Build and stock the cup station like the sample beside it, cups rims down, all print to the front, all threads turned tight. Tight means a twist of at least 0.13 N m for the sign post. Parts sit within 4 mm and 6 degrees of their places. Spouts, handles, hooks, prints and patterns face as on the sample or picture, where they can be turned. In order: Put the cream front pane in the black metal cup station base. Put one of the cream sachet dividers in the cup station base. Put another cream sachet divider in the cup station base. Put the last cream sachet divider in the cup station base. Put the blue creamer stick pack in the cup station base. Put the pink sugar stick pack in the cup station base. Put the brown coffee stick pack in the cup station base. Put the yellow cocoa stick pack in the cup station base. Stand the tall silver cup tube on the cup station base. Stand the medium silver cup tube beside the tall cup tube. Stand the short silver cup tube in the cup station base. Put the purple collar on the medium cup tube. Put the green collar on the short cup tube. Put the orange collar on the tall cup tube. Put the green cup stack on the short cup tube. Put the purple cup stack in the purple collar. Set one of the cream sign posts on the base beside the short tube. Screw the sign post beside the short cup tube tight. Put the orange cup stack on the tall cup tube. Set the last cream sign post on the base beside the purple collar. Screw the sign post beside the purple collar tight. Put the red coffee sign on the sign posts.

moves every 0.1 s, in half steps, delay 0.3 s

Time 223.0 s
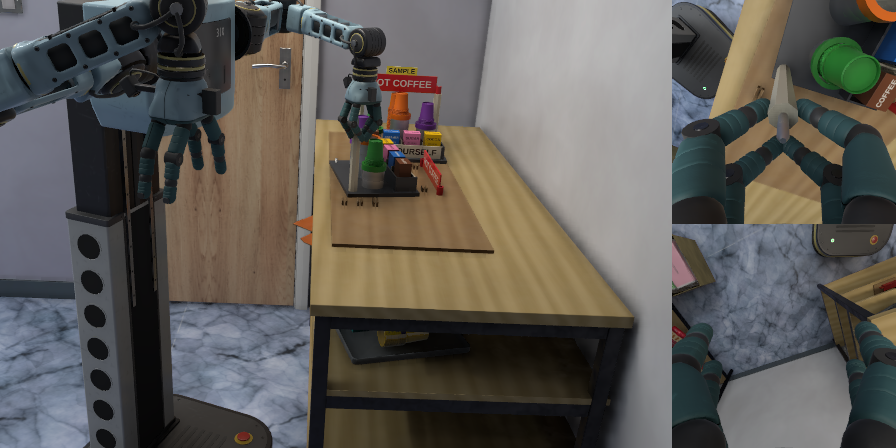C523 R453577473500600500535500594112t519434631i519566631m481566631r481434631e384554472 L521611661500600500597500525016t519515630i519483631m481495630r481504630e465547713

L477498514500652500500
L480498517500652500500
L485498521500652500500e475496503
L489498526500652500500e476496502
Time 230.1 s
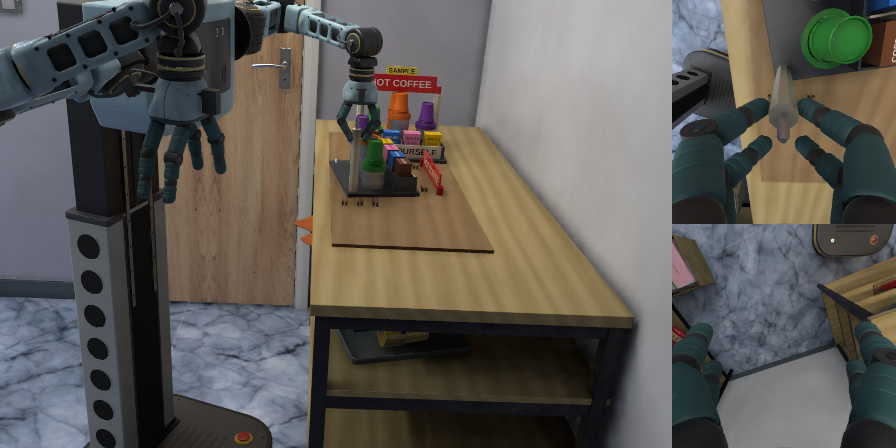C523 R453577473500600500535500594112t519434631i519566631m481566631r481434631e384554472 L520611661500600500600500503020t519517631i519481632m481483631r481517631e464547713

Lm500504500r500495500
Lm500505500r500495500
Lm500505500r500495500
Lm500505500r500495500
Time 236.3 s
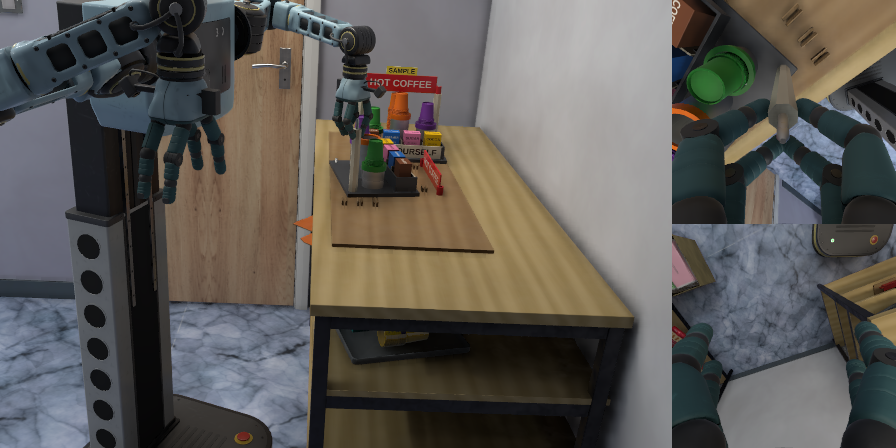C523 R453577473500600500535500594112t519434631i519566631m481566631r481434631e384554472 L516611669499600500433500426016t519515630i519483630m481495631r481504631e456546714

hold
L500498503500510500500
L501498504500522500500
L501498504500532500500
L503498506500534500500
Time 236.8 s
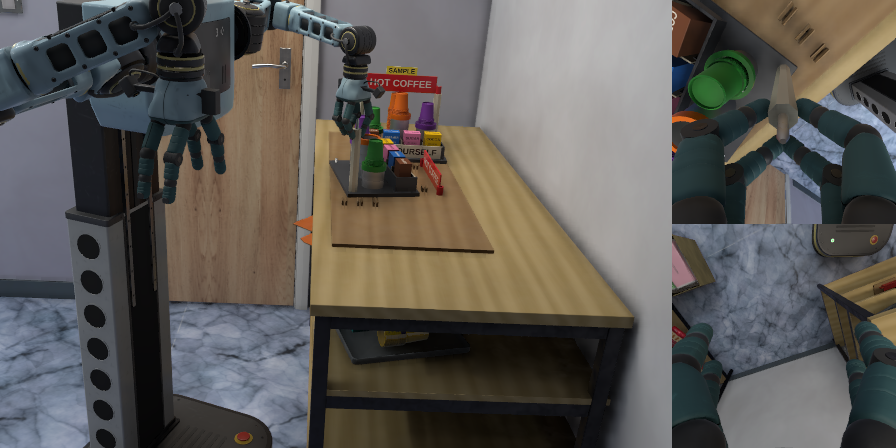C523 R453577473500600500535500594112t519434631i519566631m481566631r481434631e384554472 L516611669499600500429500429016t519515630i519483630m481495631r481504631e456546714

L504498504500534500500
L504498504500534500500
L504498504500536500500
L504498504500536500500
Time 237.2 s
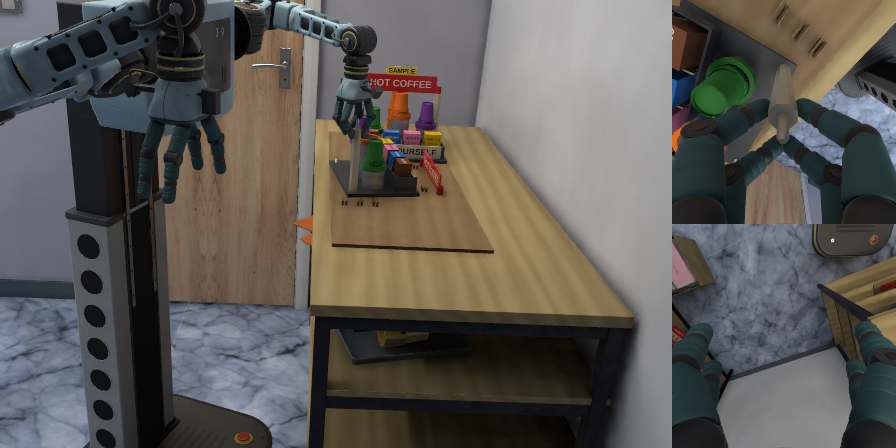C523 R453577473500600500535500594112t519434631i519566631m481566631r481434631e384554472 L517611670499600501417499444016t519515630i519483630m481495631r481504631e457546714

L504498504499536499500
L504498504499536499500
L504498504500534500500
L504498501500534500500
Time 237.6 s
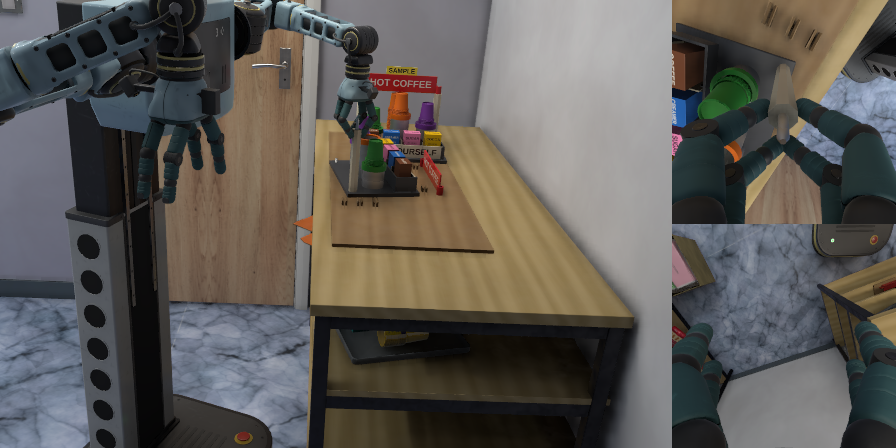C523 R453577473500600500535500594112t519434631i519566631m481566631r481434631e384554472 L518611670499600501408499462016t519515630i519483630m481495631r481504631e457546714

L504498501500536500500
L504498501500536500500
L504498501500536500500e501506501
L504498501500536500500
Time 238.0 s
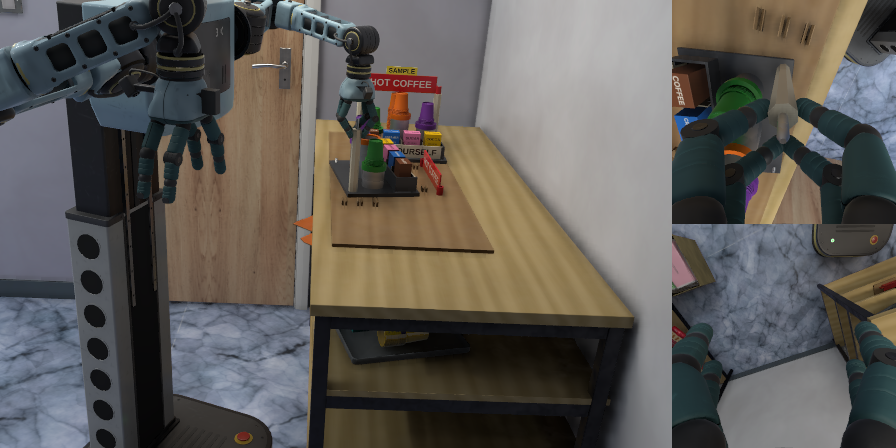C523 R453577473500600500535500594112t519434631i519566631m481566631r481434631e384554472 L519611670499600501402499478016t519515630i519483630m481495631r481504631e458545714

L504498501500536500500
L504498501500536500500i501533481
L504498501500536500500
L506498500499534499500i501533481
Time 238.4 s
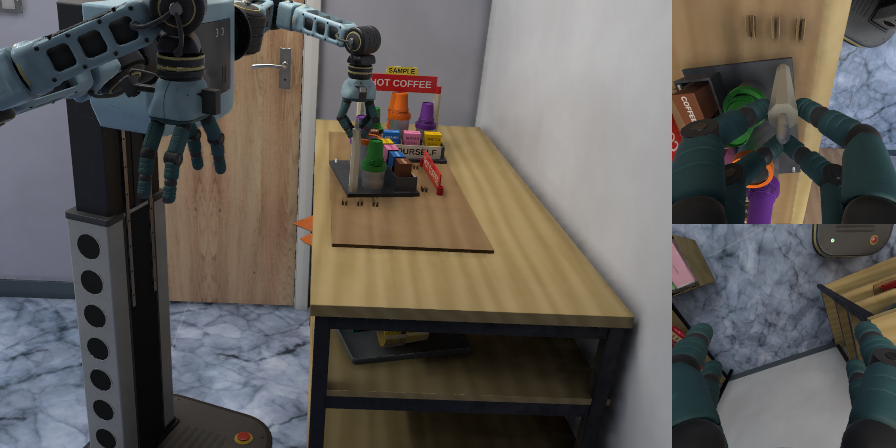C523 R453577473500600500535500594112t519434631i519566631m481566631r481434631e384555472 L520611671499600501400499502016t520515630i519483630m481495631r481504631e458546714

L497500500500492500500t498479490i501533481
Li502533481
Li502533481
Li502533481
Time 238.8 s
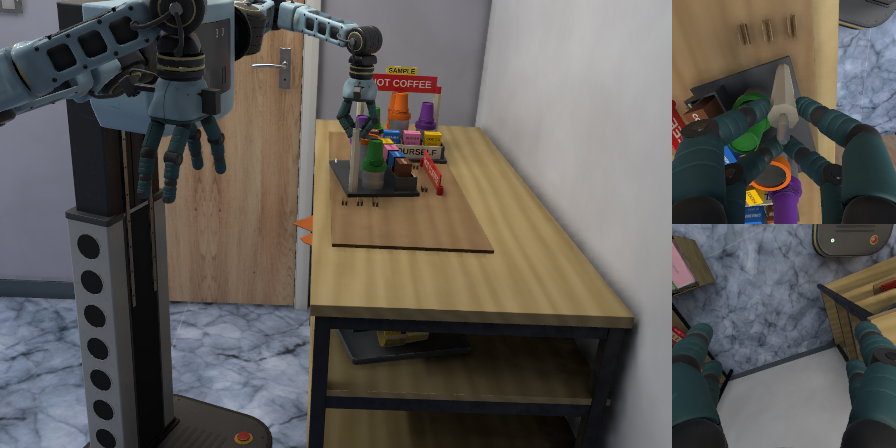C523 R453577472500600500535500594112t519434631i519566631m481566631r481434631e384555472 L520611670500600501401500516016t520515630i519483630m481495631r481504631e459546714

Li502533481
L499500504500504500500i502533481
L501500504500518500500i502533481
L501498504500524500500i502533481
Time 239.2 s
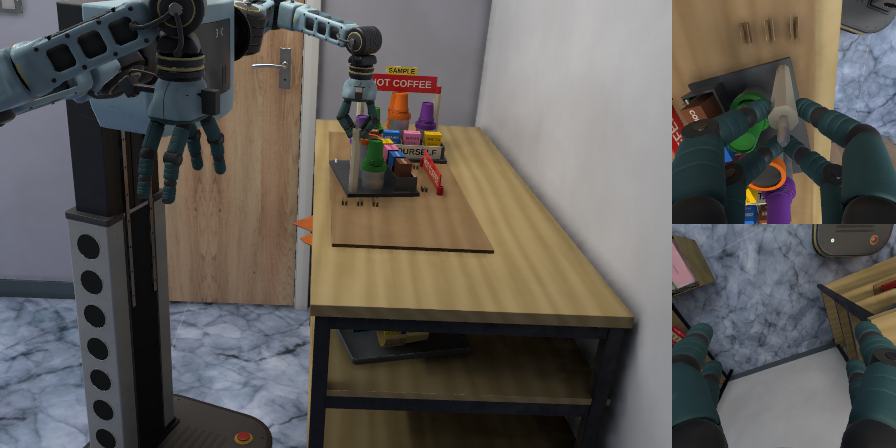C523 R453577472500600500535500594112t519434631i519566631m481566631r481434631e384555472 L520611670499600501400499508016t519515630i519483630m481495631r481504631e459546714

L501498504500520500500i502533481
Li502533481
Li502533481
Li502533481
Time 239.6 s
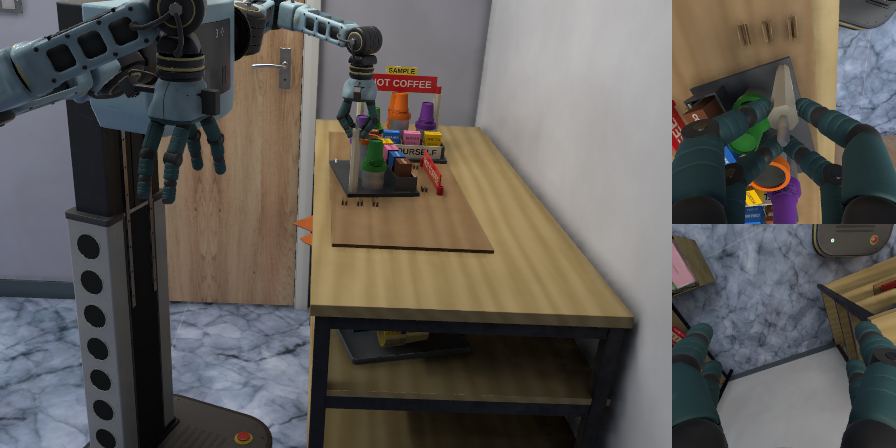C523 R453577472500600500535500594112t519434631i519566631m481566631r481434631e384555472 L520611670500600501401499517016t520515630i519483630m481495631r481504631e459546714

Li502533481
L497500503i502533481
Li502533481
Li503533481
Li503533481
L497500503500500500500t499481491i502532482m500530479r500470479
Lt499490497i501516494m500516492r500484492
Lt500501500i500499500m500499500r500501500
Lt500502500i500498500m500496500r500504500
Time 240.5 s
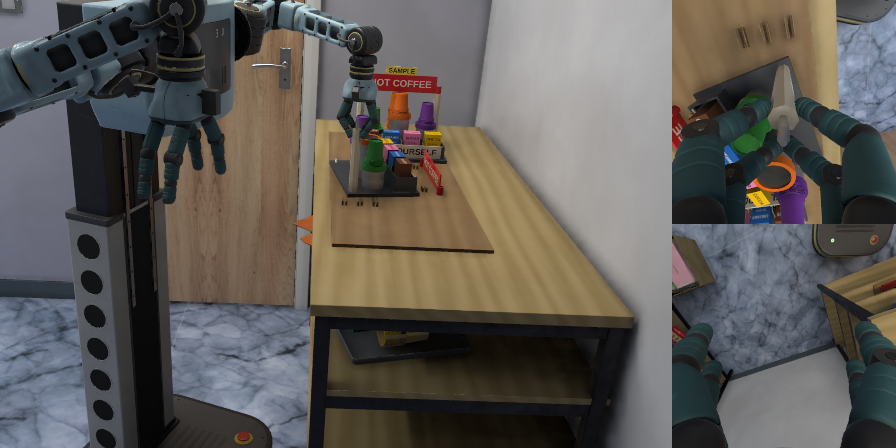C523 R453577472500600500535500594112t519434631i519566631m481566631r481434631e384555472 L520611670500600501402499519016t520515630i519483630m481495631r481505631e459546714

Lt500504500i500496500m500494500r500506500
Lt499512500i500489500m500481500r500519500
Lt499514500i500485500m500481500r500520500
Lt499507500i500492500
Lt499500500i500501500
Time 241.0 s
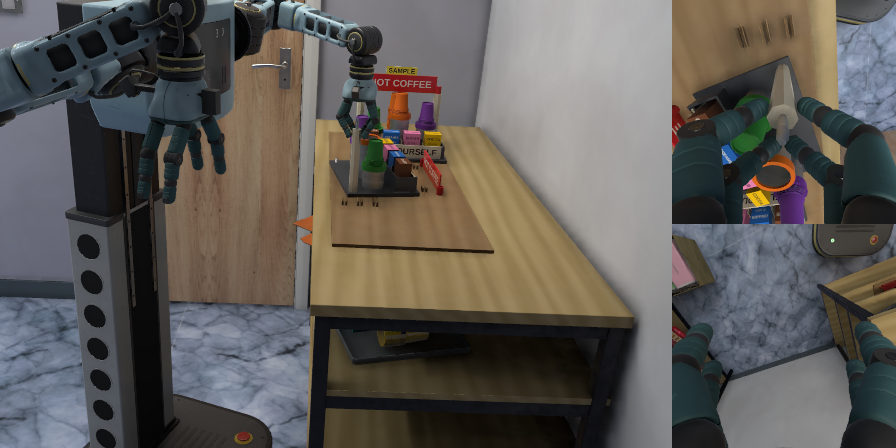C523 R453577473500600500535500594112t519434631i519566631m481566631r481434631e384555472 L520611670500600501402499519033t520524631i519475631m481483631r481516631e459546714

Li500504500r500503500
L500498500t500499500i500503500
L499488501
L500470503500496500500
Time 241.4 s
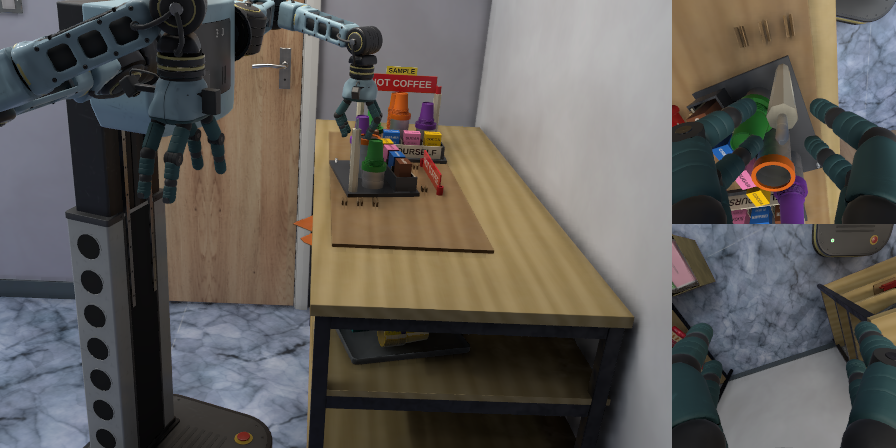C523 R453577473500600500535500594112t519434631i519566631m481566631r481434631e384555472 L520611670500600501402499519040t519527631i519472631m481473631r481528631e459546714

L499446507499480499500m500501500
L500424511499454499500
L502418518497426497500
L503426523497404497500
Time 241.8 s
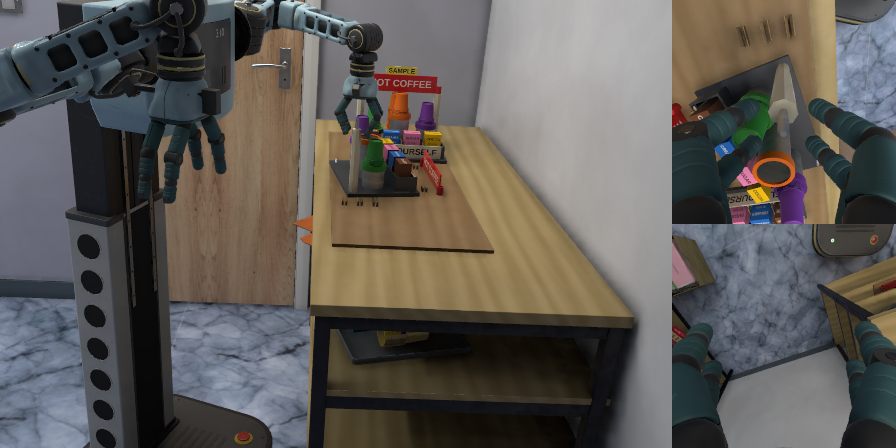C523 R453577473500600500535500594112t519434631i519566631m481566631r481434631e384555472 L521606671500600501401500514039t519527631i519472631m481472631r481528631e458545714

L503444525496390496500e486504500
L503458528496382496500
L503470528494380497500
L503476528494380497500
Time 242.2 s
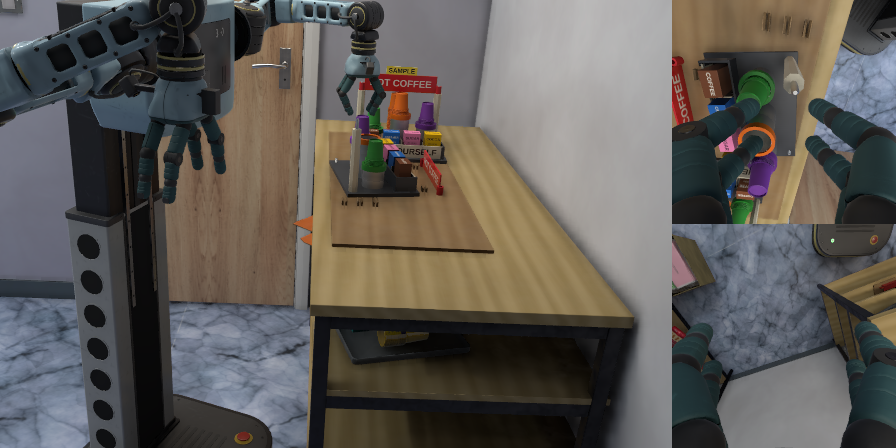C523 R453577473500600500535500594112t519434631i519566631m481566631r481434631e384555472 L521594674502600500408501461039t519527631i519472631m481473631r481528631e456545714

L504478527493382499500
L504480527493382499500e486498500
L504480527493382499500e484502502
L503480528492380500500
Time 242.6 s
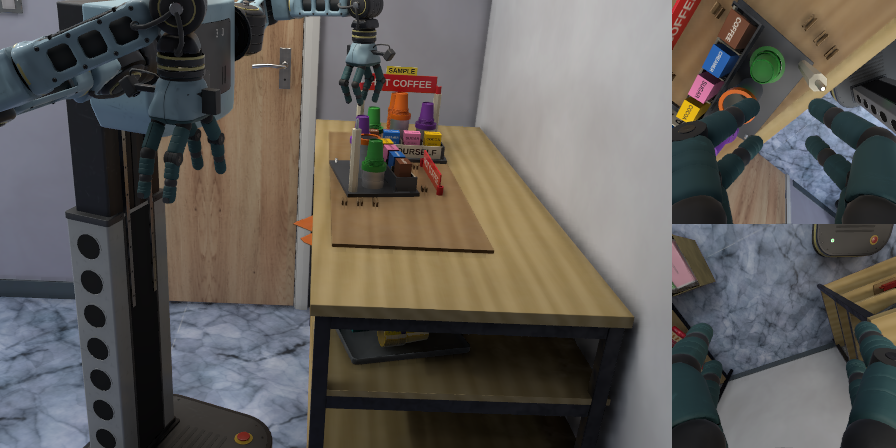C523 R453577473500600500535500594112t519434631i519566631m481566631r481434631e384555472 L522590678504600498446500416039t519527631i519472631m481473631r481528631e453544714

L503480528490380499500
L504480527490382499500
L504480527489382500500
L504480527487382502500e490494499
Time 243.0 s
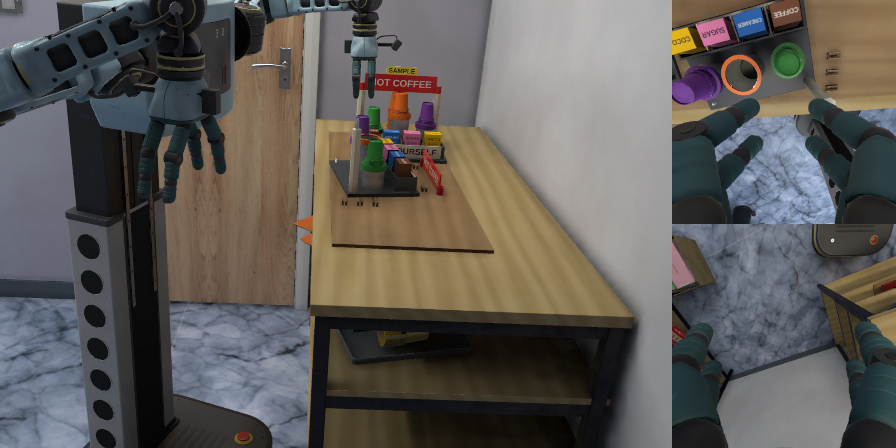C523 R453577473500600500535500594112t519434631i519566631m481566631r481434631e384555472 L524587683506600496519495402039t519527631i519472631m481473631r481528631e451544714

L503480528487382502500e493500499
L503480528489382503500
L504480527487382504500
L504480527486380503500
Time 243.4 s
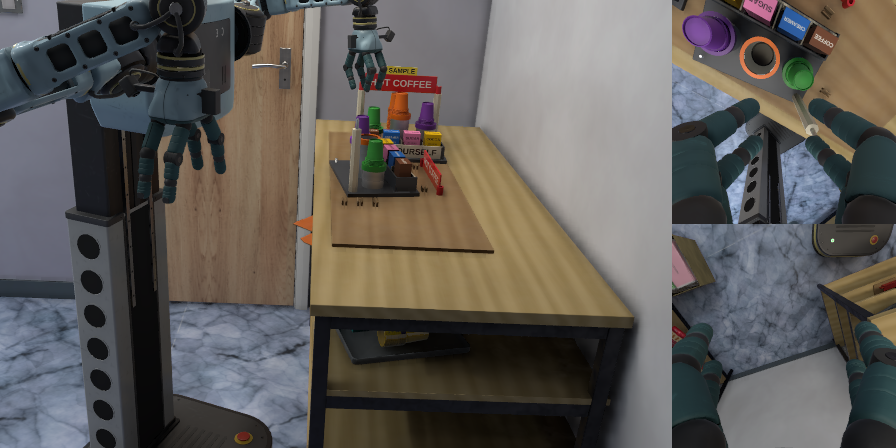C523 R453577473500600500535500594112t519434631i519566631m481566631r481434631e384555472 L525584688509599494576490436039t519527631i519472631m481473631r481528631e448543714

L504480527484382504500
L503480528484382504500e493494499
L503480528484382504500e496494499
L504480527483382506500e494498500
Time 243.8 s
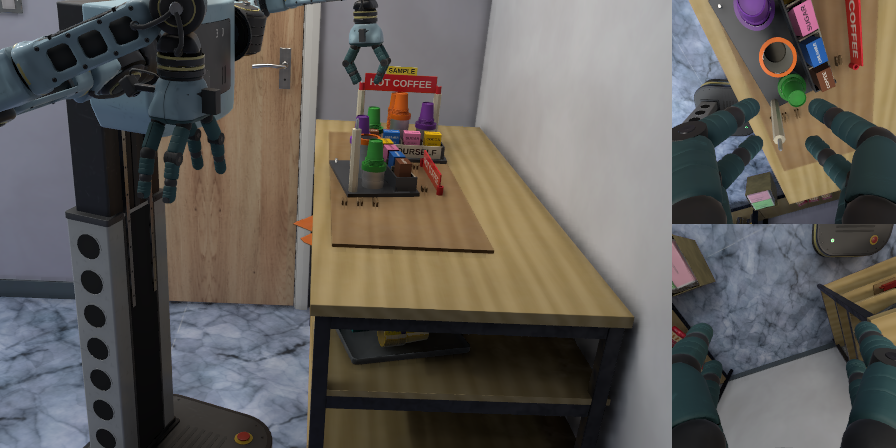C523 R453577473500600500535500594112t519434631i519566631m481566631r481434631e384555472 L526581692511599493599489491039t519527631i519472631m481473631r481528631e447541714

L503482525483388506500
L503488523484398504500
L503498520487418504500
L502508513492442503500
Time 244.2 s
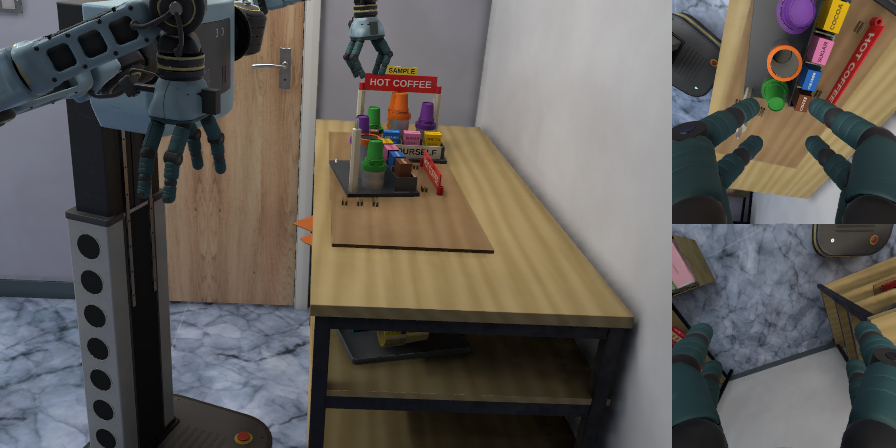C523 R453577473500600500535500594112t519434631i519566631m481566631r481434631e384554472 L527577697513599491579495561039t519527631i519472631m481473631r481528631e446541714

L500512508494464500500
L499508504497482500500
hold
hold
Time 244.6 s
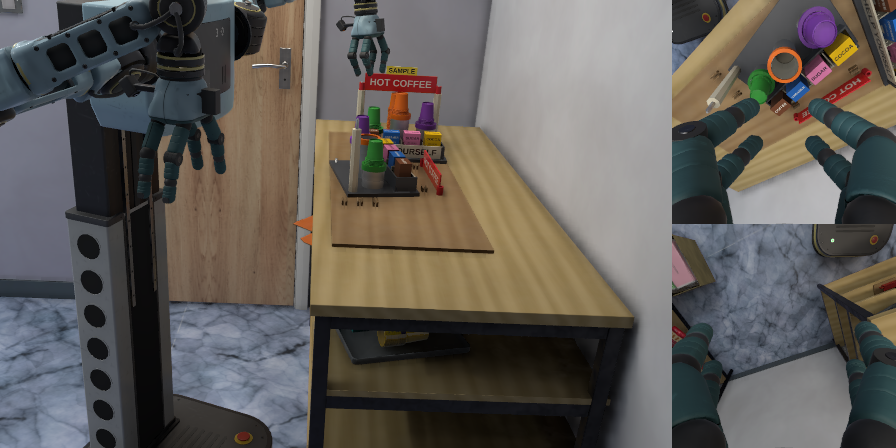C523 R453577473500600500535500594112t519434631i519566631m481566631r481434631e384554472 L527578699514599491556500583039t519527631i519472631m481473631r481528631e445539713

hold
hold
B498504498
B494509496
B490516493
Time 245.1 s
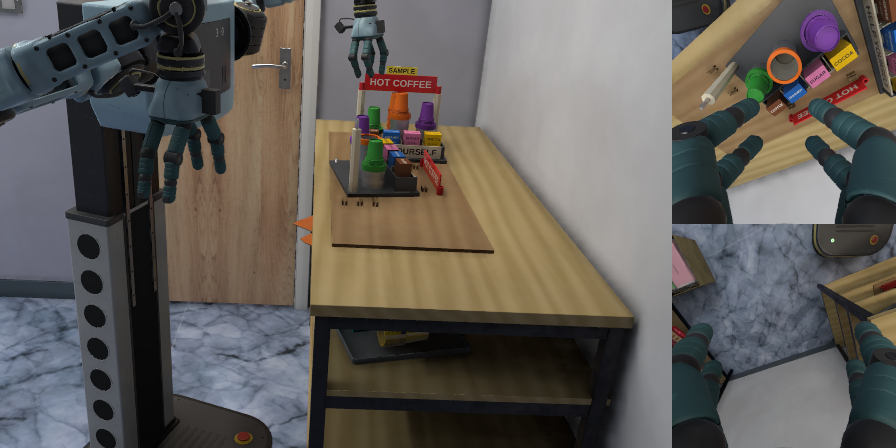C523 R453577473500600500535500594112t519434631i519566631m481566631r481434631e384554472 L527579699515598491553500585039t519527631i519472631m481473631r481528631e445539713

B486522491
B482529488
B479534485
L499502504 B476540483
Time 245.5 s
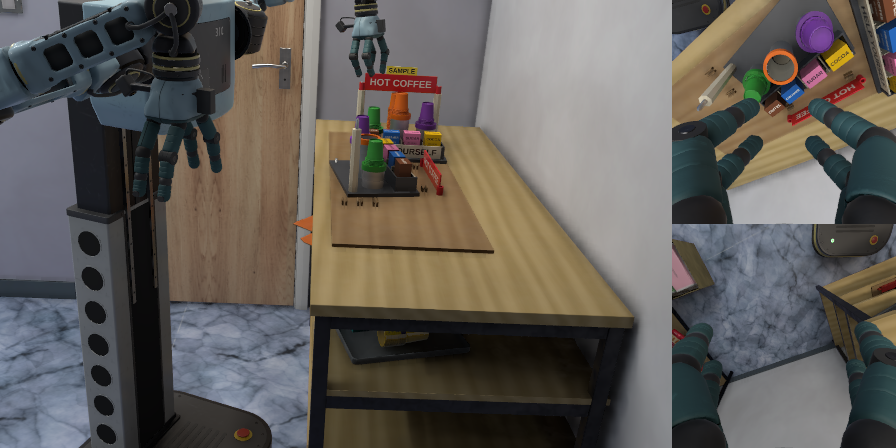C523 R450577478500600500537500593112t519434631i519566631m481566631r481434631e380555479 L528578703514599491555500583039t519527631i519472631m481473631r481528631e445539720

B473545481
B470549479
B468552477
B466556476
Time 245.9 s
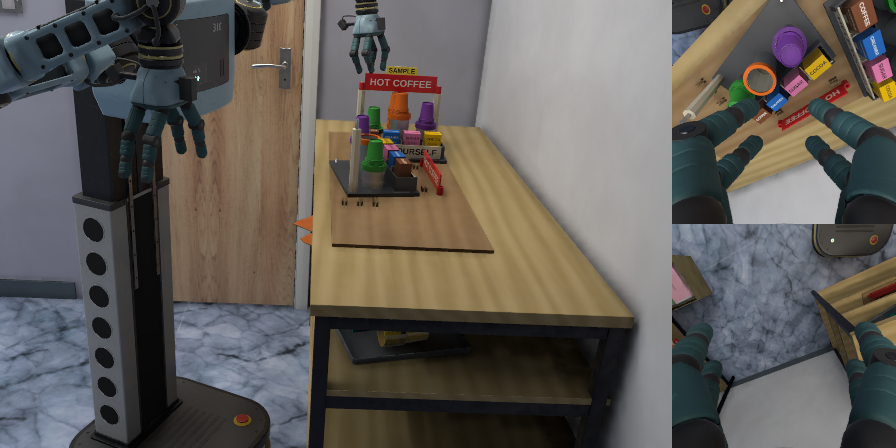C523 R440577496500600500541500591112t519434631i519566631m481566631r481434631e371555500 L529578716514599490559500581039t519527631i519472631m481473631r481528631e448539737

B465559475
B463561474
B463562474
B462563473
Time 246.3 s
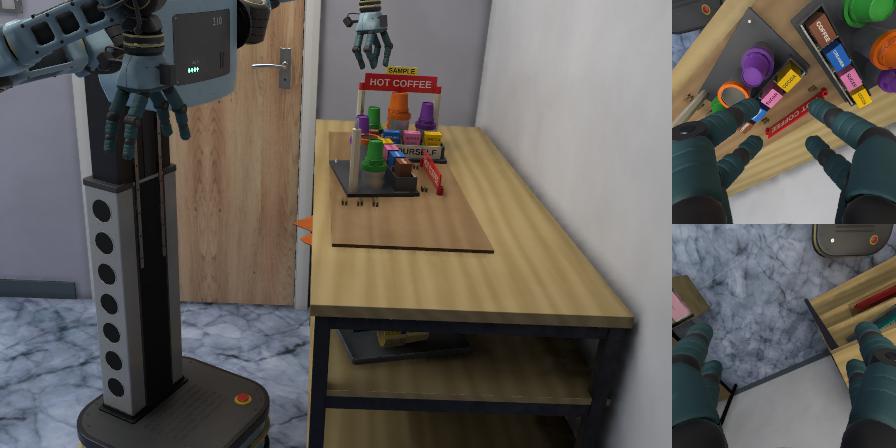C523 R428577521500600500548500588112t519434631i519566631m481566631r481434631e360554530 L532578735513598489565500576039t519527631i519472631m481473631r481528631e453539761

B462564473
B462563473
B463561474
B465559475
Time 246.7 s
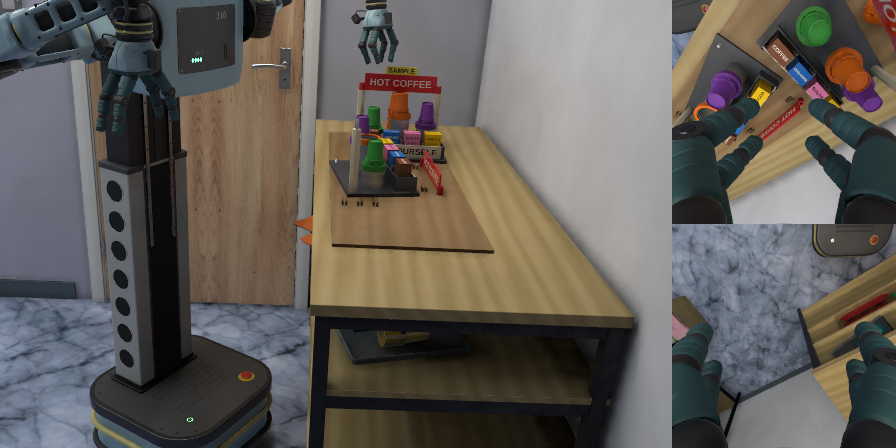C523 R417577552500600500554500584112t519434631i519566631m481566631r481434631e350554566 L538579757512598488571500571039t519527631i519472631m481473631r481528631e461539788

B466557476
B468554477
B470549479
B473545481
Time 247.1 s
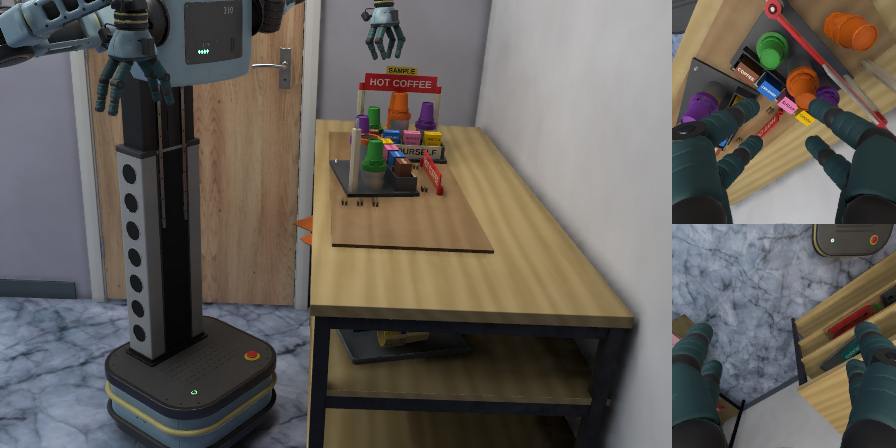C523 R408577584500600500561500579112t519434631i519566631m481566631r481434631e343555600 L546579779511598487576500565039t519527631i519472631m481473631r481528631e470539814

L499498496 B475540483
B478535485
B482529487
B486523490
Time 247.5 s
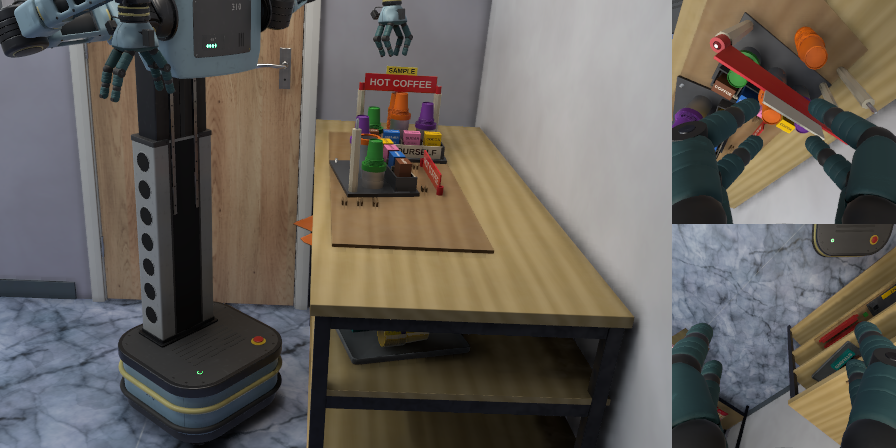C523 R404577604500600500565500576112t519434631i519566631m481566631r481434631e339555626 L551579791511598486579500561039t519527631i519472631m481473631r481528631e478539833

B490517492
B493511495
hold
hold
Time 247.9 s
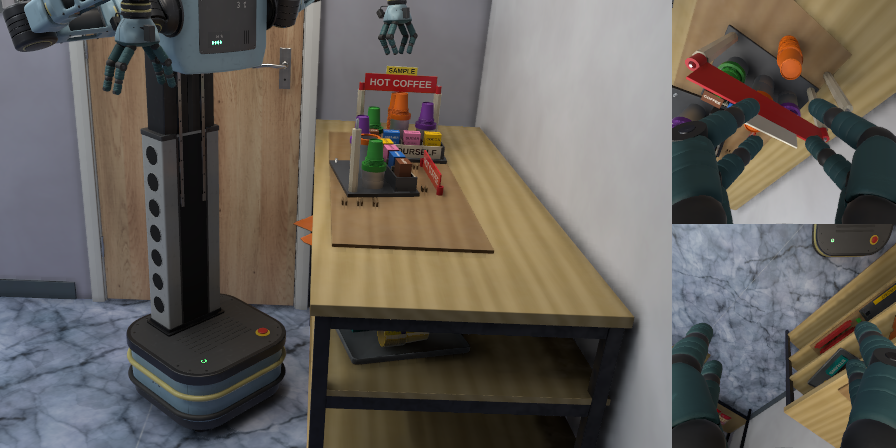C523 R402577617500600500567500574112t519434631i519566631m481566631r481434631e337555641 L555579799510598486581500558039t519527631i519472631m481473631r481528631e484539842

hold
hold
hold
hold
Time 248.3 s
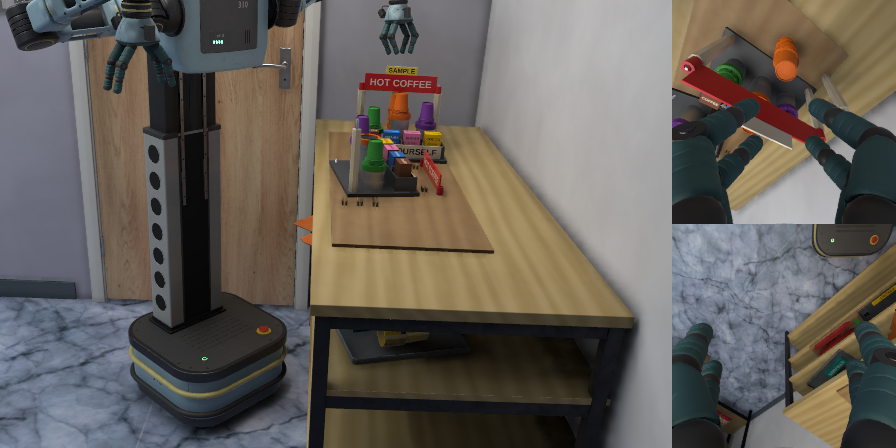C523 R401577617500600500568500574112t519434631i519566631m481566631r481434631e337555642 L555579799510598486581500558039t519527631i519472631m481473631r481528631e484539843

L503514506
L503532506
L503560506
L503584506
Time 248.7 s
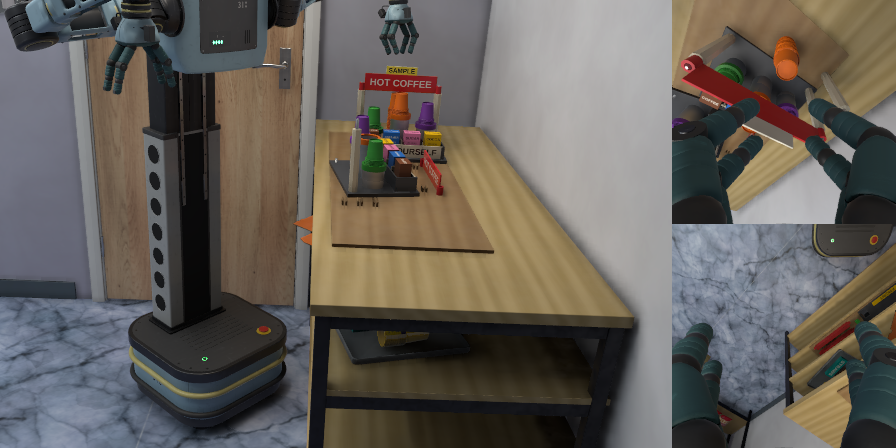C523 R402577617500600500568500574112t519434631i519566631m481566631r481434631e337554642 L555579799510598486581500558039t519527631i519472631m481473631r481528631e484539843

L501598504
L500600503e499506501
L500584503e501508501
L499562501
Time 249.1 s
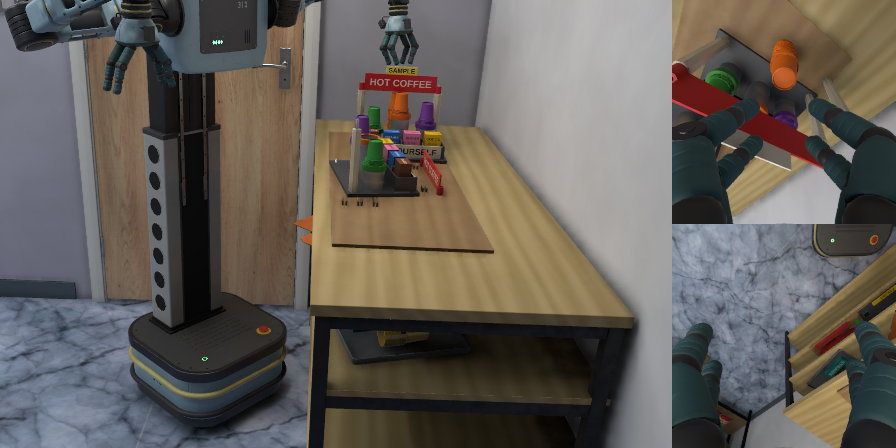C523 R401577617500600500568500574112t519434631i519566631m481566631r481434631e337554642 L556593800510599486581500558039t519527631i519472631m481473631r481528631e483539844

L499536501
hold
hold
hold
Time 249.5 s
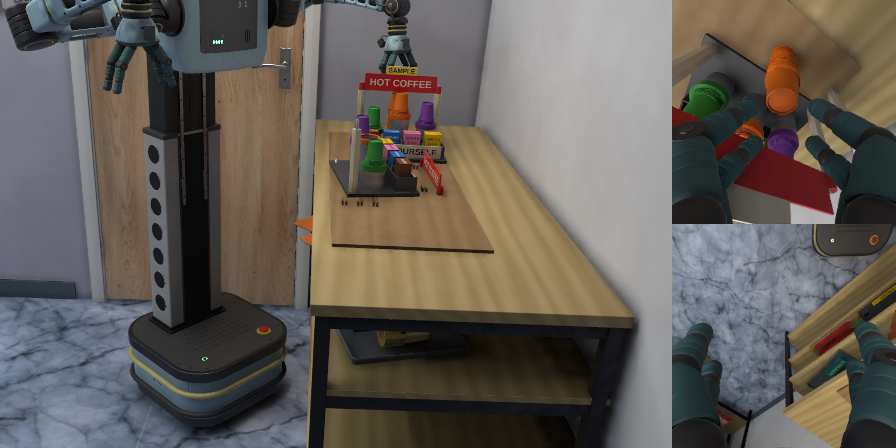C523 R402577617500600500568500574112t519434631i519566631m481566631r481434631e337554642 L556603800510598486581500558039t519527631i519472631m481473631r481528631e484540844

hold
L499512499
L499526499
L497536497
L497540500
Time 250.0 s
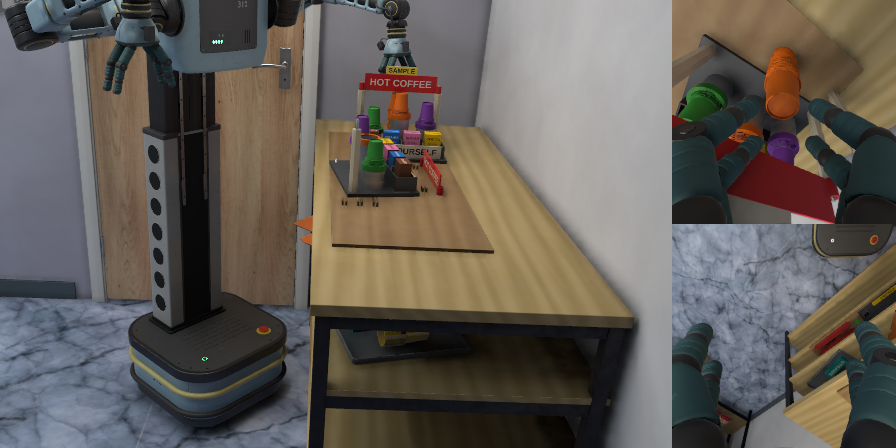C523 R401577617500600500568500574112t519434631i519566631m481566631r481434631e337554642 L556604800510598486581500558039t519527631i519472631m481473631r481528631e484540844

L497542500
L499544501
L499544501
L499544501
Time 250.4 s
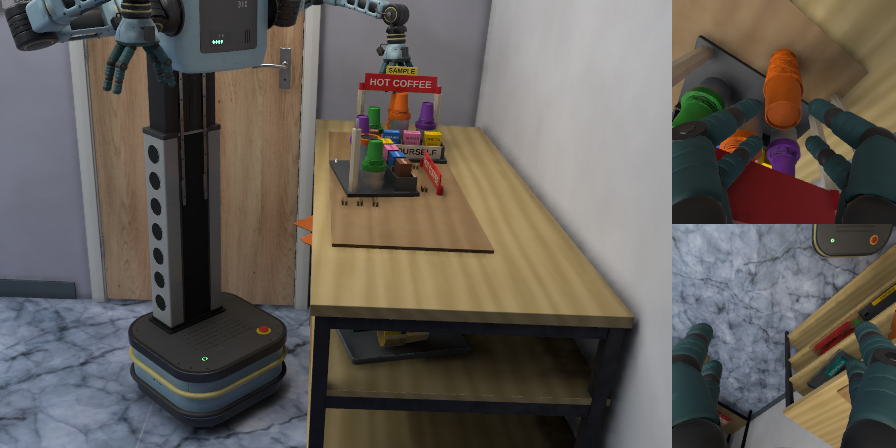C523 R402577617500600500568500574112t519434631i519566631m481566631r481434631e337554642 L556610800510598486581500558039t519527631i519472631m481473631r481528631e485540843

L497540500
L497534500e507510499
L499522501
hold
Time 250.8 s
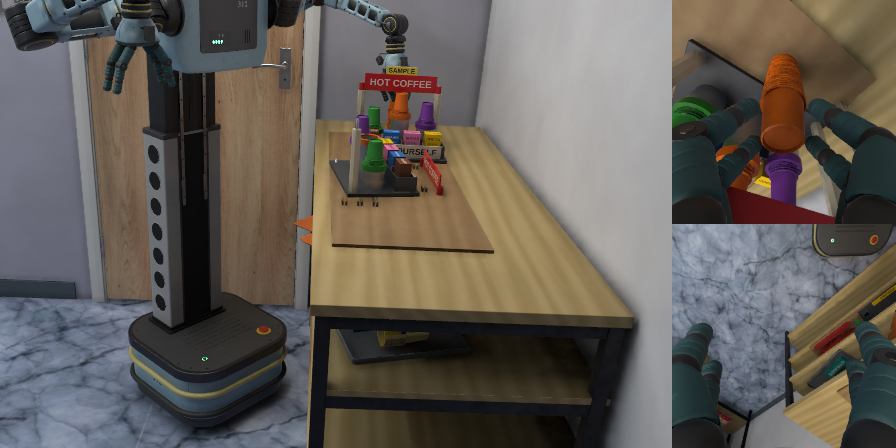C523 R402577617500600500568500574112t519434631i519566631m481566631r481434631e337554642 L556618800510598486581500558039t519527631i519472631m481473631r481528631e487540843

hold
hold
hold
Lt500496500i500505500m500505500r500495500
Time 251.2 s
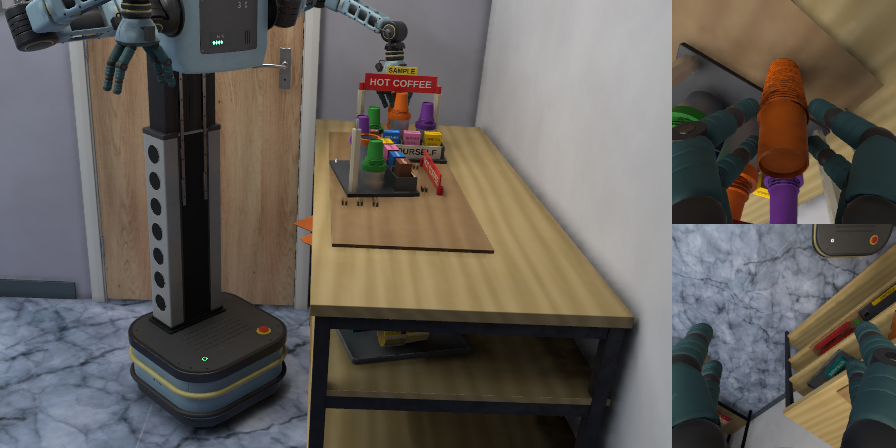C523 R402577617500600500568500574112t519434631i519566631m481566631r481434631e337555642 L556621800510598486581500558039t519527631i519472631m481473631r481528631e487542843

hold
Lt500496500i500505500m500505500r500495500
Lt500496500i500505500m500505500r500495500
Lt500496500i500505500m500505500r500495500
Lt500496500i500505500m500505500r500495500
Lt500496500i500505500m500499500r500500499
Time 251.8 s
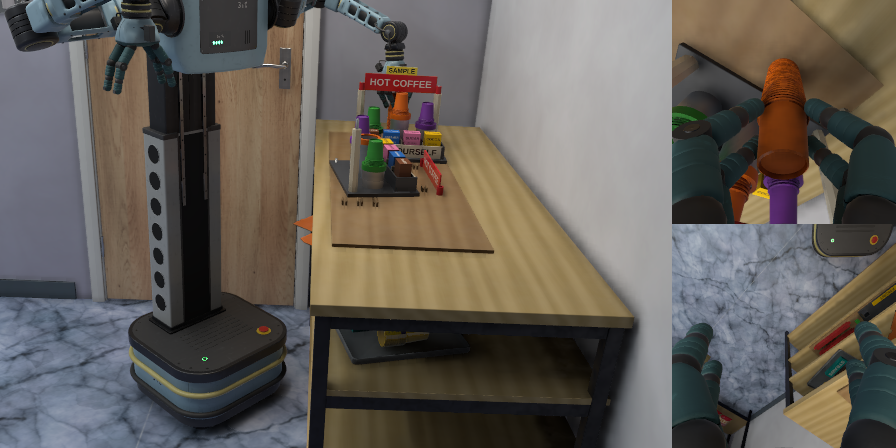C523 R402577617500600500568500574112t519434631i519566631m481566631r481434631e337555642 L556621800510598486581500558027t519522631i519479631m481479631r481522631e487542843

Lt500499500i500502499m500502499r500497499
Lt500497499i500506498m500508498r500492498
Lt500495498i500510497m500512496r500488497
Li500509497
Lm500510497
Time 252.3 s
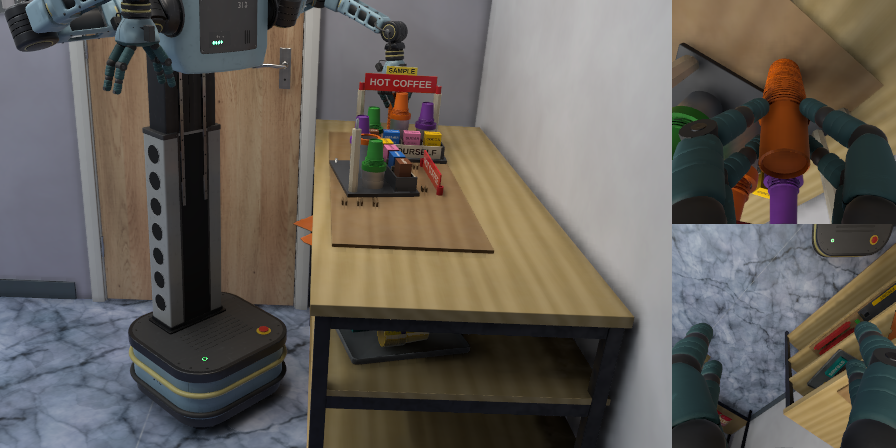C523 R401577617500600500568500574112t519434631i519566631m481566631r481434631e337555642 L556621800510598486581500558023t519520631i519481631m481480631r481521631e487542843

Li500509497m500510497
Lt499495499
hold
Li500510497m500511497r500489497
L499496499t500494498r500488496
L499482499m500512496
L500462500
